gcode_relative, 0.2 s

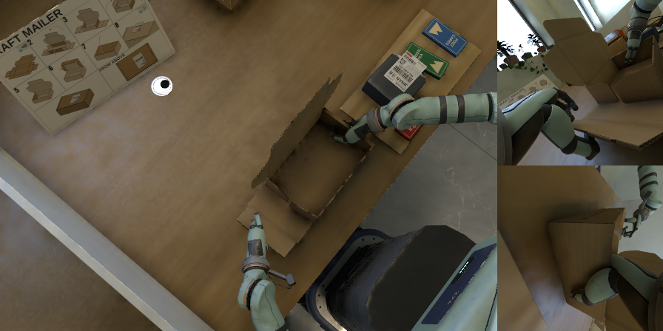R 484 -222 29, 67 -6 -74, -1 100 -9, 5, tips 9 30 104, 17 48 104, 4 48 104. L 466 131 73, 16 -40 -90, -74 55 -38, 28, tips 16 -12 90, 13 -68 91, 5 -37 62. Base. Camera 413 255 1422, 13 -17 -98, -77 -64 0

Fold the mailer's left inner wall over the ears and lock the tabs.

T1 G91 G1 X0.1 Y-0.3 Z-0.1 A0.0 B0.0 C0.0 S0.3
T2 G91 G1 X-1.6 Y-25.9 Z20.7 A4.7 B-1.7 C-5.0 S27.9
